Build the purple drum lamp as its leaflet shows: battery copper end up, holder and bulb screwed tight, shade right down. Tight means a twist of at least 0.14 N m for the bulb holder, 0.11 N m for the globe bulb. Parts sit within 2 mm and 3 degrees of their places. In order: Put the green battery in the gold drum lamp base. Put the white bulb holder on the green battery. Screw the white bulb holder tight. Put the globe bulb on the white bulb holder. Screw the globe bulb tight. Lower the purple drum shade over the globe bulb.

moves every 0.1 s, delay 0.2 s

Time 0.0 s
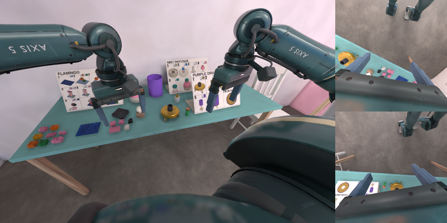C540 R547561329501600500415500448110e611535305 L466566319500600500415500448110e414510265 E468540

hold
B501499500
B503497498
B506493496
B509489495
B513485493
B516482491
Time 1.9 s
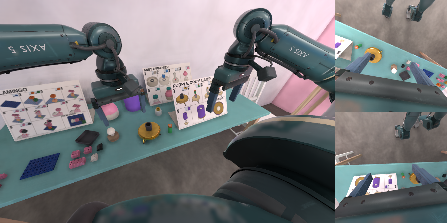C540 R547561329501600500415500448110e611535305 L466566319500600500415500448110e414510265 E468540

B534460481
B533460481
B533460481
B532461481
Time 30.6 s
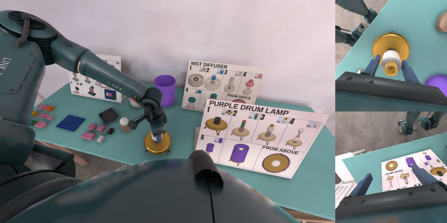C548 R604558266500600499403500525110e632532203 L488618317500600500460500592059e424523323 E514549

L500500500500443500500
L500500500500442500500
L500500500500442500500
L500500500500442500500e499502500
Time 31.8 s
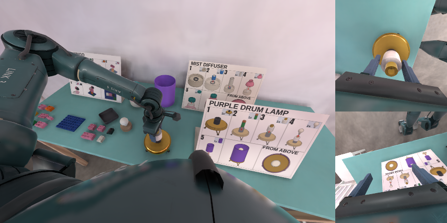C548 R604558266500600499403500525110e632532202 L488618317500600500476500403059e420531322 E514549

Re500501500 L500500500500443500500
L500500500500442500500
L500500500500442501500
L500499500500442501500e498504500
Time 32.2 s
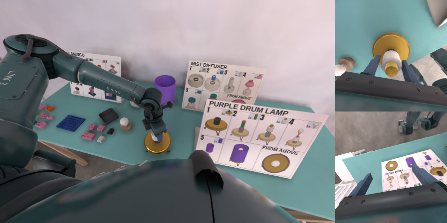C548 R604558266500600499403500525110e631531202 L488618317500600500556500417059e419532322 E514549

L500500500500443500500
L500500500500446500500e497504499
Re500500500 L500500500500466500500
L500500500500486500500
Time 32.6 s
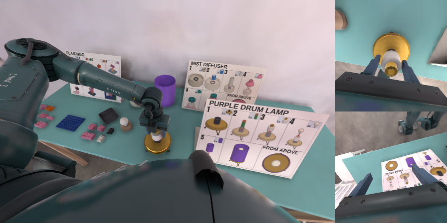C548 R604558266500600499403500525110e632532203 L488617317500600500599500486059e418535322 E514549

hold
L500501500500500500493
hold
hold
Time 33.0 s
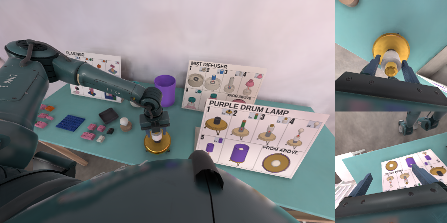C548 R604558266500600499403500525110e632532203 L488617317500600500599500517059e417535322 E514549

L500500500500500500493
hold
L500500500500500500493
hold
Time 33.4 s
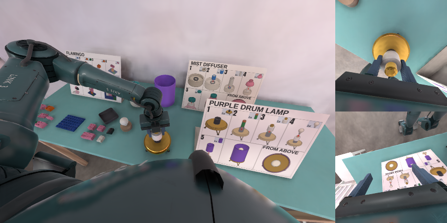C548 R604558266500600499403500525110e632532203 L488617317500600500599500517048e417535322 E514549

hold
L500500500500504500500
L500500500500523500500
L500500500500543500500
L500500500500553500500e504493501
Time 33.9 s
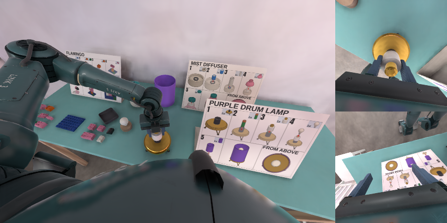C548 R604558266500600499403500525110e632532203 L488617317500600500599500512047e417535322 E514549

L500500500500556500500
L500500500500556500500
L500500500500556500500
L500500500500556500500e501496500
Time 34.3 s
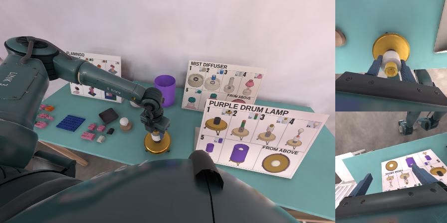C548 R604558266500600499403500525110e631531202 L488618317500600500580500440047e418533322 E514549

Re501503500 L500500500500556500500
L499500500500556500500
L499500500500555500500
L499500500500556500500e501495500
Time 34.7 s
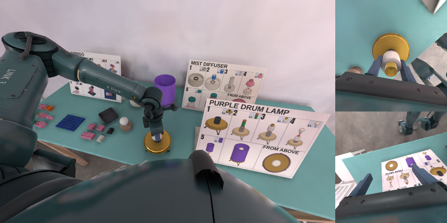C548 R604558266500600499403500525110e632532203 L488617317500600500512500401047e419531322 E514549

L500500501500556500500
L500500501500556500500
L500500501500556500500e500496500
L500500501500556500500
